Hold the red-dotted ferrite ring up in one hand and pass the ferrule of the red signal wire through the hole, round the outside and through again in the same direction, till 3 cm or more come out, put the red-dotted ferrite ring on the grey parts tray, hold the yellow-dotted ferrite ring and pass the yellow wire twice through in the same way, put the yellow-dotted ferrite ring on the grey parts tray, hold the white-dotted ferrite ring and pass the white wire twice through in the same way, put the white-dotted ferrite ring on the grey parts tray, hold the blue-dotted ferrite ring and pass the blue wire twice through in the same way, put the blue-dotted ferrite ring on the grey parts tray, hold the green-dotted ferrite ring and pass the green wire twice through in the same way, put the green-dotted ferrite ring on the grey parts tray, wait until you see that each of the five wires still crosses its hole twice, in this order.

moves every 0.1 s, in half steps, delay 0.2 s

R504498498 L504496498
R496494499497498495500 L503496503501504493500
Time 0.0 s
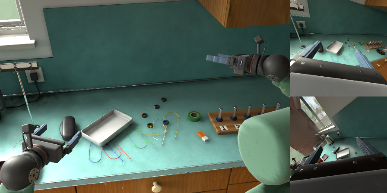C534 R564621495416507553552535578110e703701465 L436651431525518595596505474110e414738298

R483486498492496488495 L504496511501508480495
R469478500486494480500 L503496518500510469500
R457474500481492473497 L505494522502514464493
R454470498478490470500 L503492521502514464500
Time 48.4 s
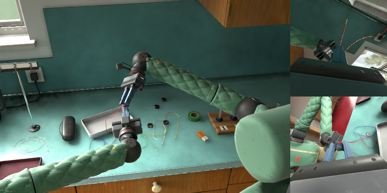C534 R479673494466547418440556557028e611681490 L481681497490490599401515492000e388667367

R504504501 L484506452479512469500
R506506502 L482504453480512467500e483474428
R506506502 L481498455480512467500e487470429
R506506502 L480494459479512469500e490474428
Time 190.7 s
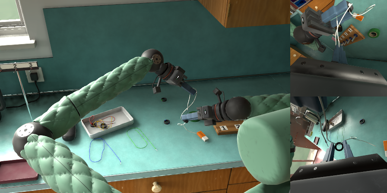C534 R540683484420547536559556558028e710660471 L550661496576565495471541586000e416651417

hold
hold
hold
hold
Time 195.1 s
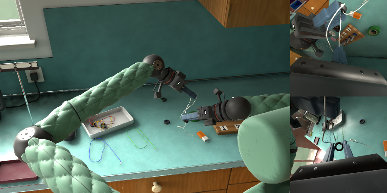C534 R540683484420547536559556558028e710659471 L552667497577564499473534590000e416655417

L493518484500496497500
L486520485494490492500e483522480
Re493504502 L483522486490482487500
L479524487489476482500e473540461
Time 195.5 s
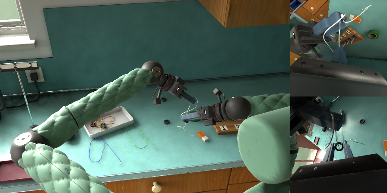C534 R540683484420547536559556558028e710659471 L551671494578563500472534590000e413658414

L479518487490474481500e473546458
L482528484489474480500e476548461
L483524486489474480500
L486520485487476481500
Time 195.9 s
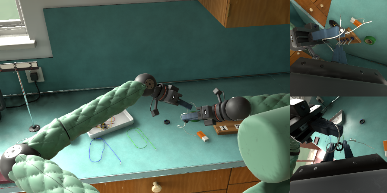C534 R540683484420547537559556558028e710659471 L547676492584553509462545581000e407663406

L489514485490480484500
L493506489495488490500
hold
hold
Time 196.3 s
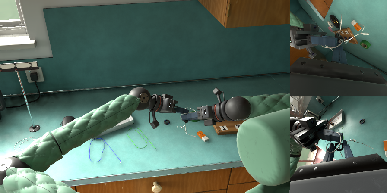C534 R540683484420547536559556558028e710660471 L544680489588544519457556571000e402668397

hold
L500498497
hold
hold
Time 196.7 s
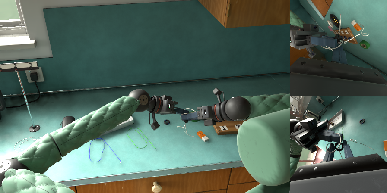C534 R540683484420547536559556558028e710660471 L544681489588543519457557570000e401669396

hold
hold
hold
hold
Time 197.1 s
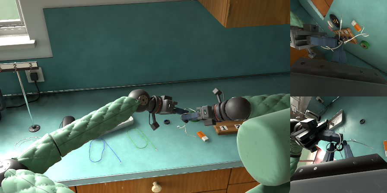C534 R540683484420547536559556558028e710660471 L544681489588543519457557570000e401669396

hold
hold
hold
L500498497500500500510
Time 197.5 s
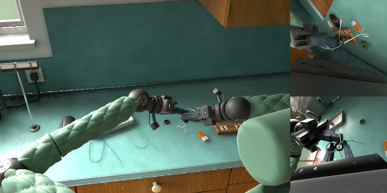C534 R540683484420547536559556558028e710660471 L544681489588543519457556570000e401669396

hold
hold
L501496498
L494492498
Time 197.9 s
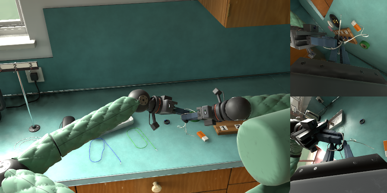C534 R540683484420547536559556558028e710660471 L544681489588543519457557570010e401669396

L484486494
L468480491
L456474486e484500470
L451480474502500504506e480486465
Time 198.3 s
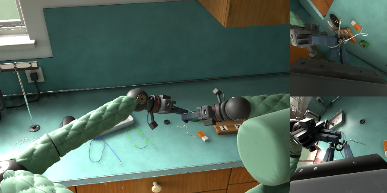C534 R540683484420547536559556558028e710660471 L542679489588544519456556570010e400669394

L455498454505502515500e477476459
R500500497 L468518439505502525513
L479526435507502529500
L489528443506502526503
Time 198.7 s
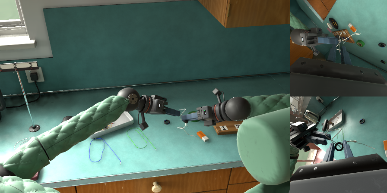C534 R540683484420547536559556558028e710660471 L532678482585549520453552572023e396666386

L492524454505502522500
L495512472503502515500
L499504486
hold
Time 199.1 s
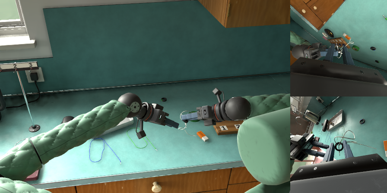C534 R540683484420547536559556558028e710660471 L530683472576562521446540574026e392660380

hold
hold
hold
hold
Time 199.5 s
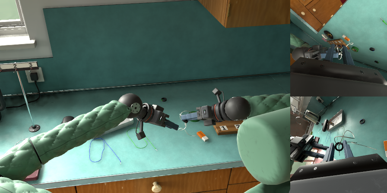C534 R540683484420547536559556558028e710660471 L530684471575563521446540574026e392659379

L504496498
hold
hold
hold
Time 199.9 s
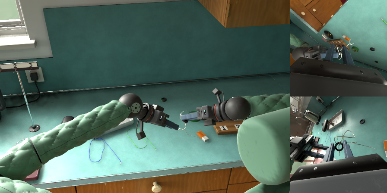C534 R540683484420547537559556558028e710660471 L530683471575563521446540574026e392659379

hold
hold
hold
hold
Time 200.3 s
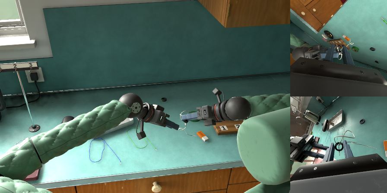C534 R540683484420547536559556558028e710660471 L530683471575563521446540574026e392659379

hold
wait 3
L508500499495492493500
L516502503490482487500
L520502507486476483500
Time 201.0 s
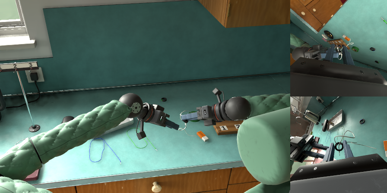C534 R540683484420547537559556558028e710660471 L530683471575563521446540574026e392659380

L522502508486474483500e503504508
L526504509484472481500e504502511
L528506511486474483500e507504516
L534514513489480485500e513510527
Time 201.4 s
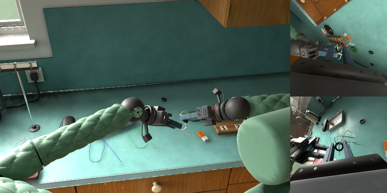C534 R540683484420547537559556558028e710660471 L534684473578557527441552562026e392660380

L539518515493486489500e517508538
L538520514497492495500
L529516512
L518504507
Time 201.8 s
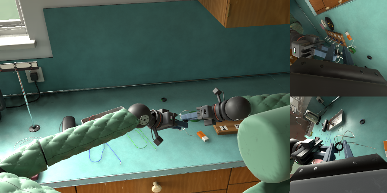C534 R540683484420547537559556558028e710659471 L540687476579551534439563548026e394659384

hold
hold
L500496497500500500474
L500498497
